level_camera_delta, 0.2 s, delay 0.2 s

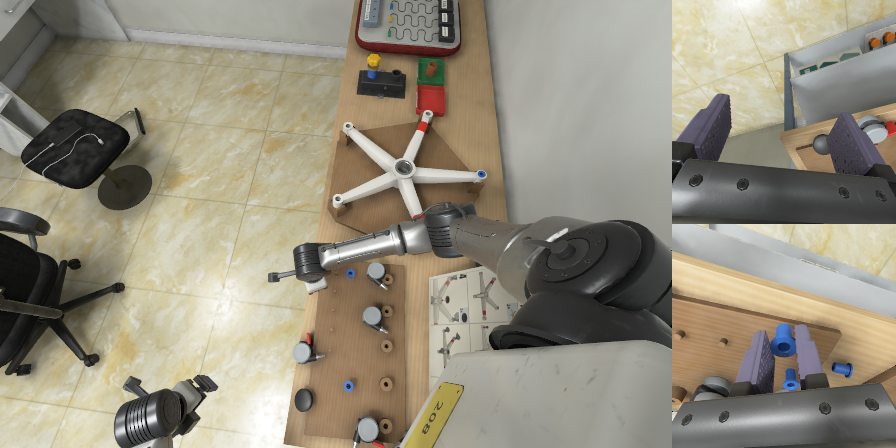R -62 874 213, 0 100 0, -35 0 94, 23. L -317 783 -87, 0 100 0, 62 0 79, 94. Base. Head -52 66. Camera 951, 0 91 41, 100 0 0

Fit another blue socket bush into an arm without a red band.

R525463604500523500477 L500500501 B500500500
